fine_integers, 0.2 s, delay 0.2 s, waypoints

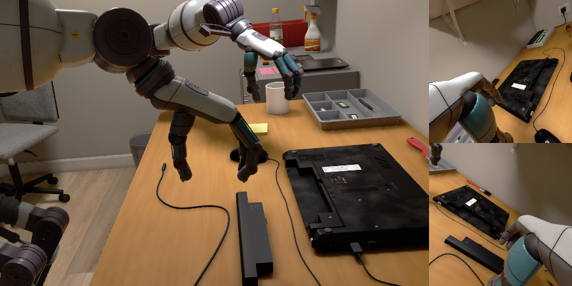R 785 -478 163, -1 0 -100, 100 0 -1, 76, tips 22 11 153, 30 109 155, 6 107 155. L 931 -81 167, 11 -11 -99, -83 54 -15, 74, tips 22 -12 153, 30 -106 155, 6 -107 154. Camera 822 -1090 465, -5 92 -39, 100 1 -9
78550,-47843,16284,-22181,-22189,108,7628,2160,1120,15322,2974,10874,15490,591,10703,15453,93121,-8144,16714,-14733,27203,-2329,7383,2177,-1240,15328,2968,-10624,15488,598,-10702,15447

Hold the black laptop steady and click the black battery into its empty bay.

84023,-45793,8784,-22217,-22215,1,7791,2148,891,15320,2974,10674,15490,582,10792,15447,102193,-14557,9714,-8961,29032,-4152,7603,2178,-869,15321,2969,-10576,15490,597,-10598,15446
